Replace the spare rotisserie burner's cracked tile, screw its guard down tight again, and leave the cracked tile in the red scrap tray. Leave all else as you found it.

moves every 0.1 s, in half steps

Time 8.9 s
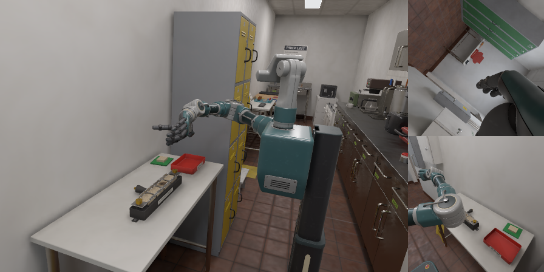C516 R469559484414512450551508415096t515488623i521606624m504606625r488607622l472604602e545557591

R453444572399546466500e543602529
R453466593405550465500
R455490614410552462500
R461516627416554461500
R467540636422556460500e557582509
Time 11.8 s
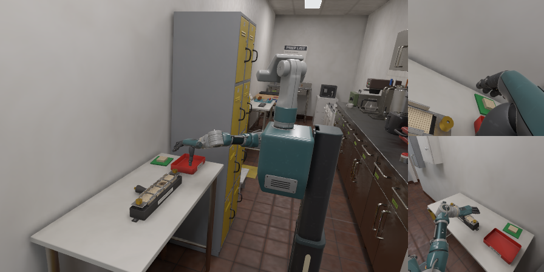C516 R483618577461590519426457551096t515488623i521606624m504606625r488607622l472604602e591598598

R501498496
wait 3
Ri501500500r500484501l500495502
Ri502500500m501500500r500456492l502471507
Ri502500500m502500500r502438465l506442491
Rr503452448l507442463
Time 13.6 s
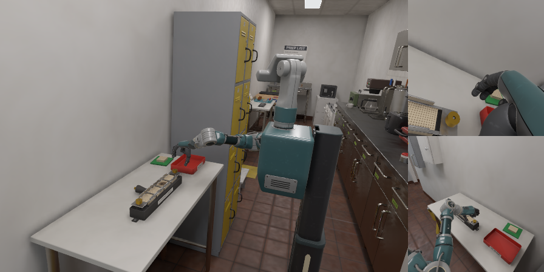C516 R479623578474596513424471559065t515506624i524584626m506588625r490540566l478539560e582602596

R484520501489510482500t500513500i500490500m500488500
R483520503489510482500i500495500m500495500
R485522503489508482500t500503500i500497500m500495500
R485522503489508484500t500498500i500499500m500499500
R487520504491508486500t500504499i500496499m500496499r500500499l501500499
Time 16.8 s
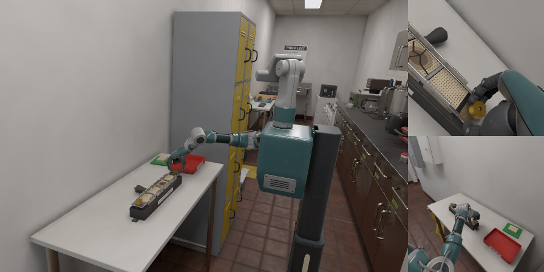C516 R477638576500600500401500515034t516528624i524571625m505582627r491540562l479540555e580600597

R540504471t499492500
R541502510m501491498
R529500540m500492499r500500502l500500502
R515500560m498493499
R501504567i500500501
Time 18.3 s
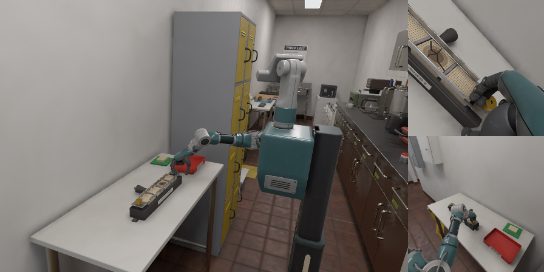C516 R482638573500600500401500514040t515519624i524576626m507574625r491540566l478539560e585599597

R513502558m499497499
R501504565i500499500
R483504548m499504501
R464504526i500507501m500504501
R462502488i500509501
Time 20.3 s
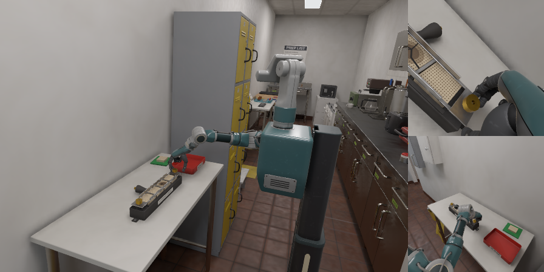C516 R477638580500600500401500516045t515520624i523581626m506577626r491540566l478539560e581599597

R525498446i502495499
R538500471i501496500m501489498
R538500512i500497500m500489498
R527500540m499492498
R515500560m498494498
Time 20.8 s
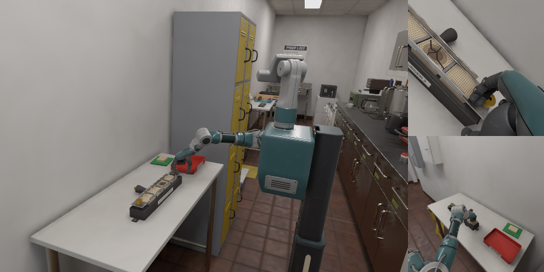C516 R483637574499600499401500513039t515519624i524575626m509571624r491540566l478539560e586597598

R502502572i500499500m498499500
R482506549m499504502
R465504524i500506500m499504501
R462500485m500504501
R470498453i500505500
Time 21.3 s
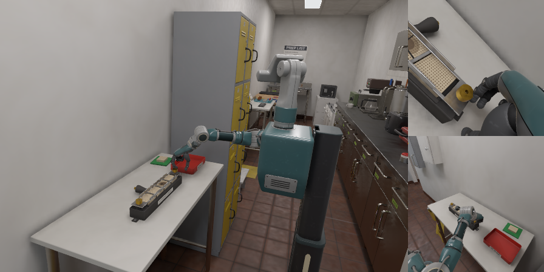C516 R479637585500600500401500515039t515520624i523575625m506573625r491540566l478539560e584597598

R490496435i501502500
R509498432i501495500m500501500
R526500452i501495500
R539502477i500497500m500490498
R536498513m499493499
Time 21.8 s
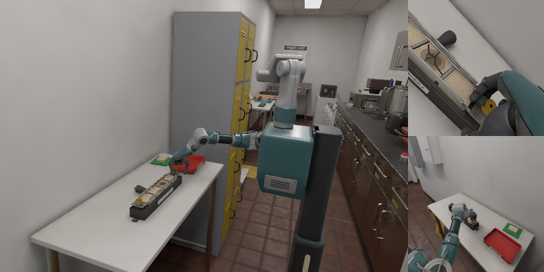C516 R481637572500600500401500515041t515519624i524575625m507576625r491540566l478539560e583600597

R525500540m499495499
R513502558
R503506570m498502501
R483504546m499504501
R465504522500502498500i500506501m500503501e468504498
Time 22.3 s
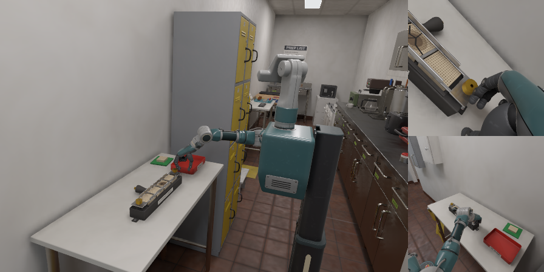C516 R483637585500600500401500515036t515520624i523570625m506571625r491540566l478539560e588596599

R463500483i500506501m500503501e460512494
R470498455i501505501
R474496456
R474496479
R480496498i500497499
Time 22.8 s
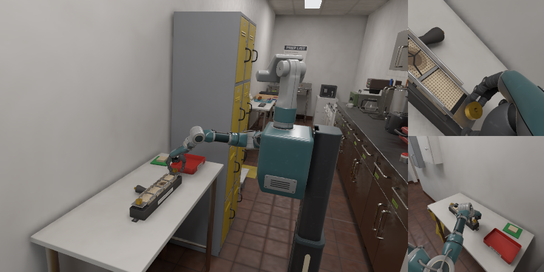C516 R474637580500600500401500515041t515520624i524577626m506575626r491540566l478539560e578599597

Ri500497499
hold
R501498496t500501500i500499500m501498499
Rt500504500i500496500m501494499
Rm500495500
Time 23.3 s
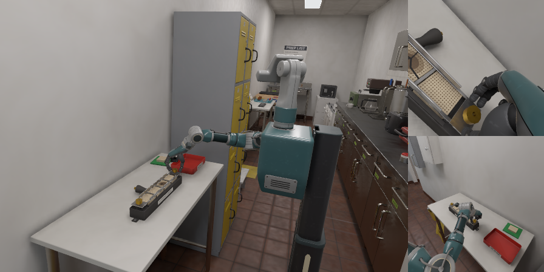C516 R473637580500600500401500515037t515521624i524574625m507572625r491540566l478539560e577600596

Rt500504500i500496500m500496500
Rt500503500i500496500m500496500
Rt500503500i500496500m500495500
Rt500503500i500496500m500495500
Rt500503500i500496500m500495500
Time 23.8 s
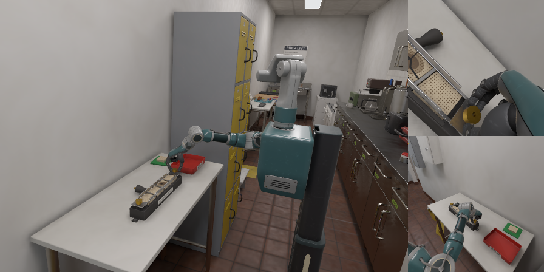C516 R473637580500600500401500515026t515526624i524567625m506566625r491540566l478539560e577600596

Rt500503500i500496500m500501500
Rt500501500i500496500
Rt500502500i499500500m500497499
Rt501509498i499496499m500493498r499501498l501501498
Rt501514496i499494498m499491497r500500497
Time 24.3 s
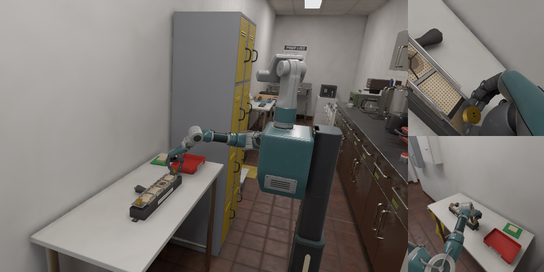C516 R473637580500600500401500515023t515527624i524565625m507565625r490540565l479539559e577600596

Rl501501497
Ri499493498m500492497r500500497
Rt501513497r500500497l500500498
Ri499493498m500491497r500500497l500500498
Rt501514496r500500497l500500498
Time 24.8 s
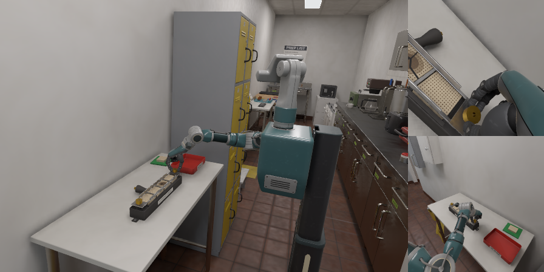C516 R473637580500600500401500515021t515529624i524564625m507564625r490540561l479540555e577600596

Rl500501498
Rt501515496i499492498r500501497l500501498
R500486498l500501498
R502472498m500491497l500501498
R516462501t501516495r499501499l500501498
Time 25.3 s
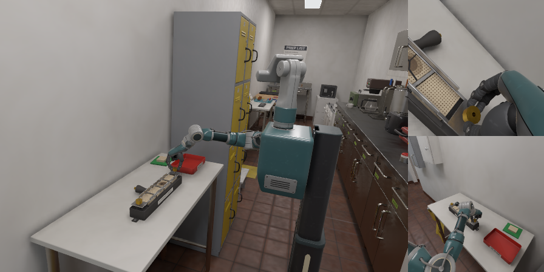C516 R473634580500600500401500515020t515528624i524563625m506564625r491541557l478541552e577599597

R534460505500502500500t501517495m500491496
R563474512500506500500t501519494i498491497m499489496r499501499
R588498519500508500500r500501499
R600522522500508500500r500502499
R596538521500506500500m500490496
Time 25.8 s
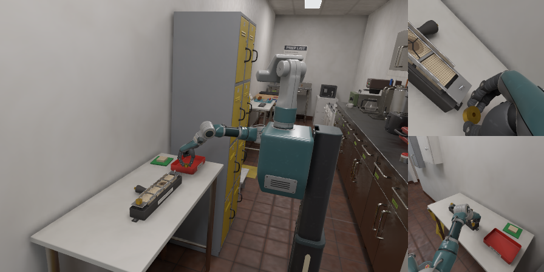C516 R490632585500600500402500520020t515529624i524563625m506563626r490542556l478542551e595590600

R569564513
R538584505500502500500
R515582499
R505564497
R502542498
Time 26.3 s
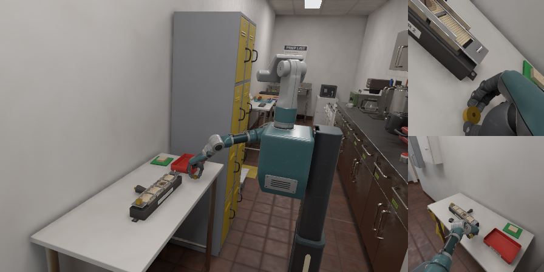C516 R500650587500600500402500522020t515529624i524563625m506563626r490543556l478542551e604587600

R503526496
R501512496
Rt500516496i499493498m500491497
R500500498t500507498i499497499m500496498
Rt500499500i500501500m500501500
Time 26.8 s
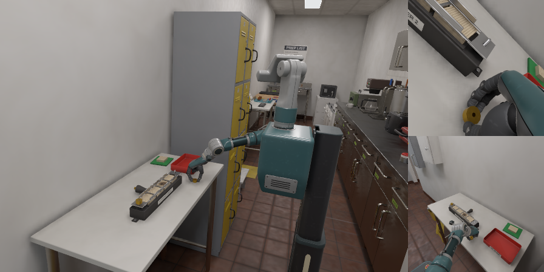C516 R500654586500600500402500522020t515528624i524563625m507563626r490543556l478542551e603589599

hold
Rt500499500i500502500m500502500
Rt500498500i500502500m500502500
Rt500496500i500505500m500505500
R500498498t500492500i500508500m500509500r500499502l500499501
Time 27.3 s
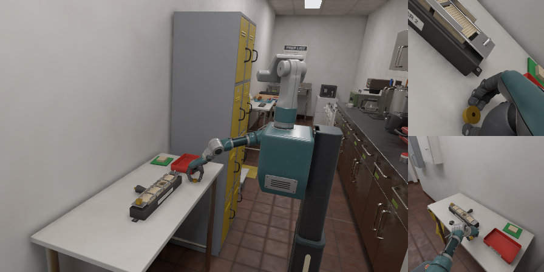C516 R500654587500600500402500522029t515524624i524568625m506568626r490543556l478542551e603589599

Rt500494500r500498506l501498505
Rr500498504l500498504
Rr500498506l501499506
Rr500499505
Rl501499504
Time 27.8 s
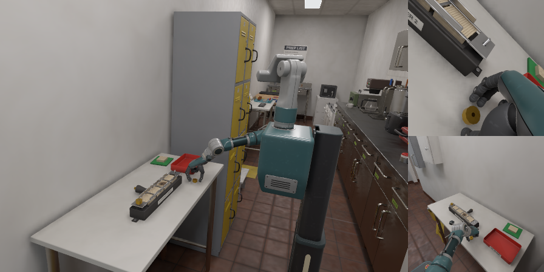C516 R500654587500600500402500522040t515519624i524574625m506575626r490540564l479539558e603589599

Rl500500502
Rr500500501l500500501
Rr500500501
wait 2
R500478498
R500450498
R499420496
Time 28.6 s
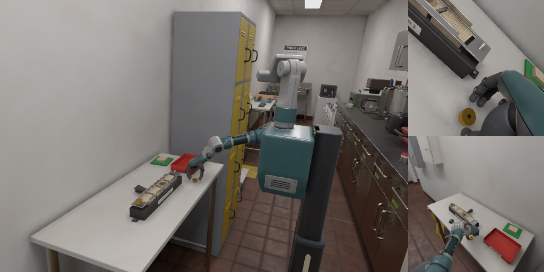C516 R500649587500600500402500522041t515519624i524574625m506575626r490540566l479539560e604587600

R496404491500502502500
R477412471500504510500
R456434444502508521500
R439456425502512529500
R435470418502514533500e447564488
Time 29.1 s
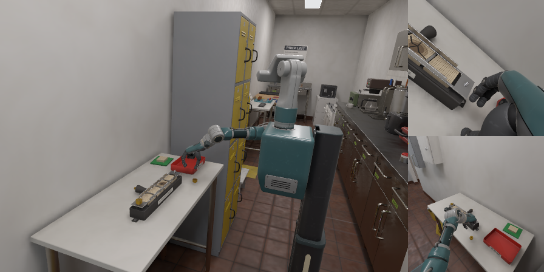C516 R492630577487599501405487527041t515519624i524574625m506575626r490540566l479539560e599590600

R433478416501514535500
R433478416501514535500
R433480414502514531500
R434482412501514527500
R437486408500514520500e402574438
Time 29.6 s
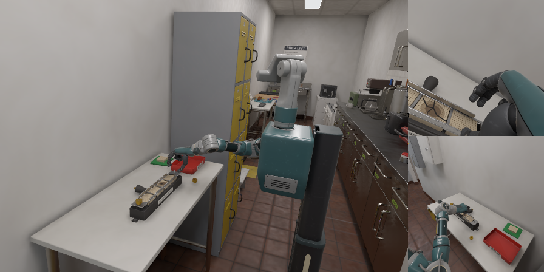C516 R473624556460592505416462539041t515519624i524574625m506575626r490540566l479539560e578612590

R439488406500514512500e393558432
R441492405498514502500e385544422
R444496403498516491500e380530413
R446500400495516483500e380514407
R451502399492516476500e383500402
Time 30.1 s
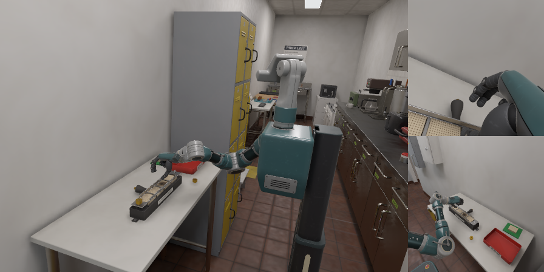C516 R457623532463593508422465552041t515519624i524574625m506575626r490540566l479539560e548623569

R454504401492514470500e391488399
R456506404490514467500e400478397
R455506406490514467500
R459506408492514470500
R468504426494512476500e442460423
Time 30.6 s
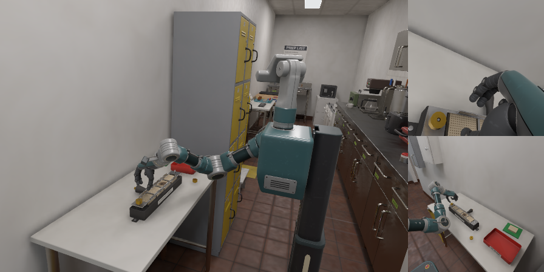C516 R446625506492600502423492564041t515519624i524574625m506575626r490540566l479539560e523617541

R477502449495508483500e457458457
R489502473e477470483
R496500489498500498500
hold
R502498500500500500500
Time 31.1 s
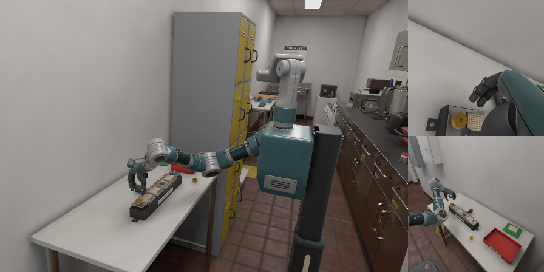C516 R443626499500600500425500566041t515519624i524574625m506575626r490540566l479539560e517611535

R502500500
R502516500e502502509
R504536503t500502500i500499500m500497499e506504520
R506544503t500505500i500495500m500494499e511508518
R504542503e512512511
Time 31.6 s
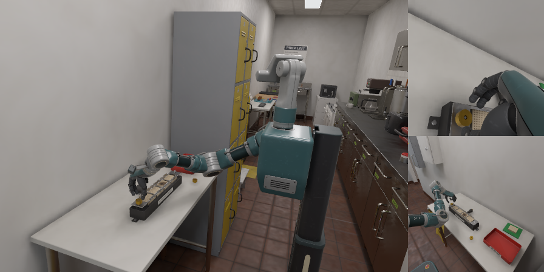C516 R443633500500600500425500566034t515522624i524571625m506571625r490540566l479539560e518612538

R502536498t500504500i500495500m500495500
R502530498t500504500i500495500m500496500
R502516498i500495500m500496500
Rt500504500i500495500m500496500
Rt500504500i499500500m500496500
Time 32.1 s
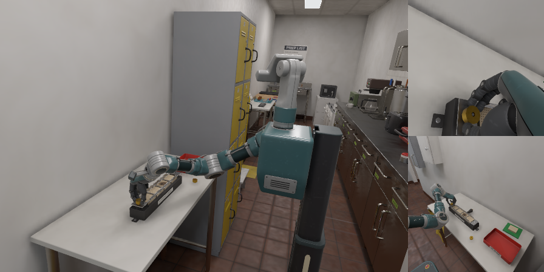C516 R443638500500600500425500567023t515527624i524565626m506565625r490540566l479539560e520614538

Rt500504500i500501500m500496500
Rt500508498i499495499m500497499r500500499
Rt501517495i499488497m499492497r500500497l500500497
R500502498t501517494m499492496l501500497
Rt502520493i498488496m499490495r500500497
R502500498t502519494i498490497m500492496r500500497l501501498
R502500498500484500500t502517495i498491497m500493497l501500498
R502500498500462500500t502515496i499492498m500494498r500500497l500500498
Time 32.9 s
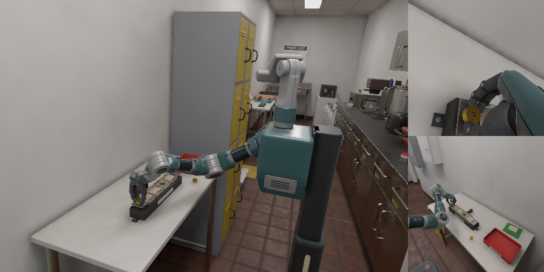C516 R443638500500600500420500560020t515529624i524564625m506563624r490540561l479540555e521614539

R502500498500446500500r500500497l500500498
R500502498500436500500l500500498
R500502498500438498500t500516495i498491497m500493497r500501497l500501498
R500502498498444498500t500515496m500494498r500501498e515490546
R500504498498464500500t500506498i499497499m500498499r499500500
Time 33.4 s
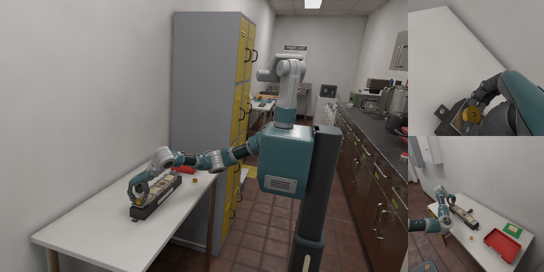C516 R443638500500600500401500513020t516529624i524564625m506563624r490541557l479541552e525614552

R502504498t500499500i501501500m500501500r500499502l500499501
R515504497500498500500t500499500i501501500m500502500
R528506493t500498500i500502500m500502500
R533506476t500497500i500501500m500501500
R532506453t500495500i499501499m500501499
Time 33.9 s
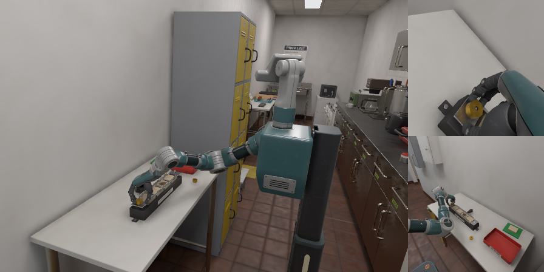C516 R446638499499600500401499511034t516526624i525573626m505577627r490540559l478539553e527615554

R536506452t500493500i498502499m501500499r500500503l500500502
R543504468t499494500l501499503
R542502506i499503500m501487497l501500505
R529502540m500487497r500500502
R510502561m499491498r500500502
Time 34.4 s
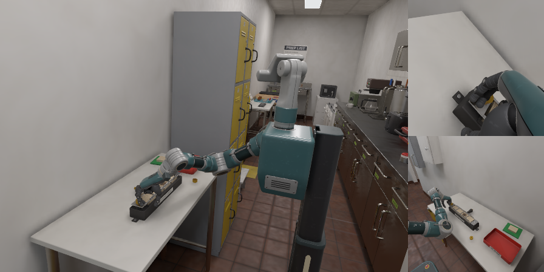C516 R455638497499600500400499508038t515519624i523575625m508569623r490540563l479539558e530618555

R495506568r500500502l500500502
R478506549m499503501r500500502
R462506527i500507501m499504501e489484504
R460504488i501510502m500505502r500501501
R470500453i502510501
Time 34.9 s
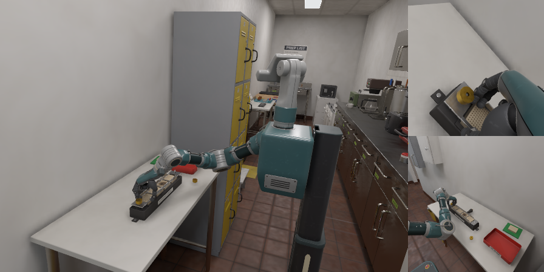C516 R448639505500600500401500511039t515519624i522572625m506573625r491540565l479539560e531615559

R494498436i502507501m500502501
R512498427m500501500
R529498447i501497500
R540500471i500496499m501490498
R538500512m500487498
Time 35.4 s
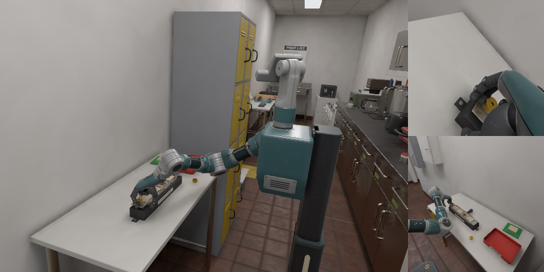C516 R452639492500600500400500509043t515519624i524577625m507577625r491540566l479539560e527617551

R526500542i499497499m499491498
R508500561i500498500m498492498
R496504573m497496500
R479508555m499504502e507488526
R462508527i499506502m499504502
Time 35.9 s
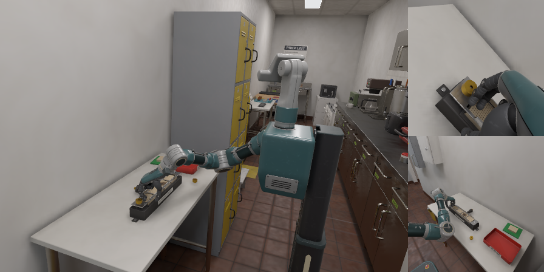C516 R453638506499600500400499509034t515519624i523567624m506569624r491540566l479539560e533616560

R460504488i500510502m500505501
R473500452i500510502
R494496436i501506500
R512496429m500501500
R528498448i502496499
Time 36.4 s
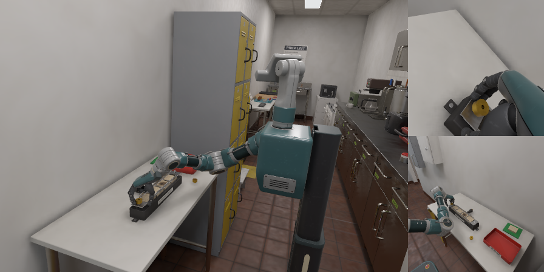C516 R448638495499600500401499510048t515519624i523578626m506585627r491540566l479539560e527615553

R540500471i501497500m501490499
R537500509i500497500m500486498
R527500540i499497500m499488498
R510500561m499492498
R496504573i500499500e520490545
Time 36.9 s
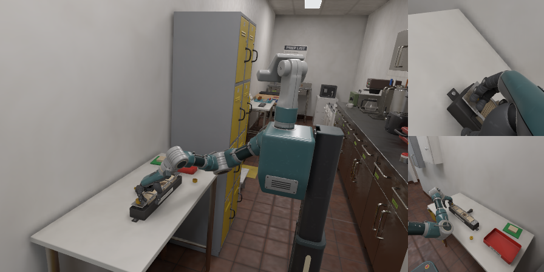C516 R455637500499600500400499509036t515519624i524571625m507568624r491540566l479539560e531617557

R478506551m499502501
R462506527i500507501m499504501
R460502486i500509501m500505501
R473500452i501509501m500505501
R494496436i501506501
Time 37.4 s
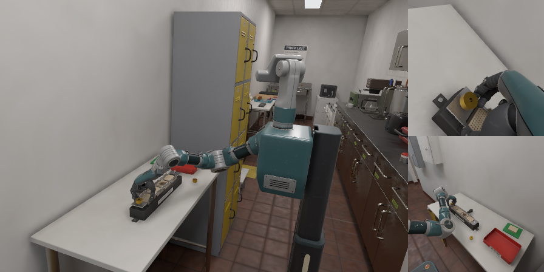C516 R447639502500600500401500511043t515519624i522581626m506574625r491540566l479539560e529615557

R511496431i502500500
R528496448i501496500
R540498471i500496499m501489498
R539500510i500496500m500486498
R526500542m499489498
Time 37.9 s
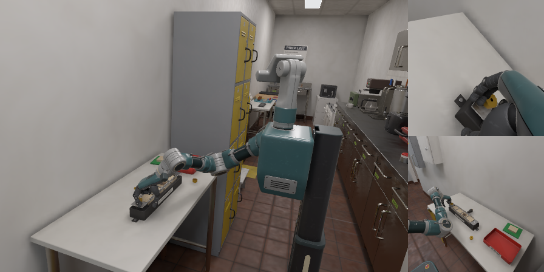C516 R454638493499600499400499508041t515519624i524575626m509575625r491540566l479539560e528617553

R510502561i500499500m498492498
R496506573m498496499e522490545
R477508553m499504502
R462506527m499505502
R462502485i501508501m500505501
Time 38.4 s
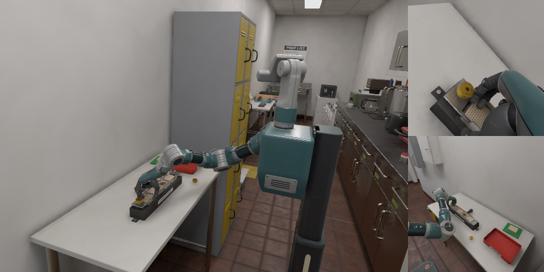C516 R450638506500600500401500510038t515519624i523573625m506571625r491540566l479539560e532615560

R474498454i500505501m500504501
R496496438i501502500
R513496435m500501500
R529498455i500496500
R541500477i500497500m500489498
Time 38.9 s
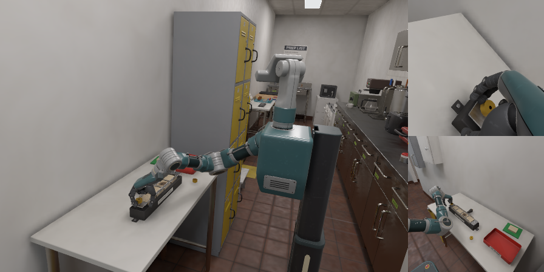C516 R450638493500600500400500509043t515519624i524576626m507578626r491540566l479539560e526616551

R536500515m499491498
R522500541m499495499
R508504561
R498506573m498499500
R479508553m498506502
